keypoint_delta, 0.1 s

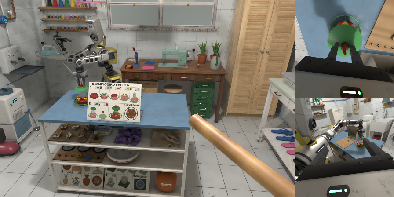R -882 434 2414, 72 7 -69, -69 -6 -72, 110. L -586 707 1835, -1 100 0, 98 1 -19, 37. Base. Camera 880, 0 42 91, 100 0 0

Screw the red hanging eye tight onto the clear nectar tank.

R500500500 L500484500500499500500499500 B500500500
